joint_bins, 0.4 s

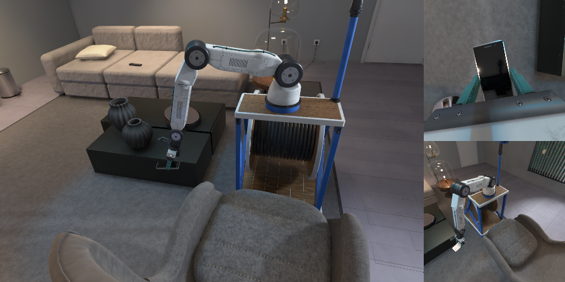R joints 72 70 97 9 -7 -3, 431 -632 513, 9 -33 -94, -98 -20 -2, 65. Camera 1518 -34 1491, -79 -24 -57, -25 97 -5

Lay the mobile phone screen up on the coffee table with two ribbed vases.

156 149 98 102 138 149 128
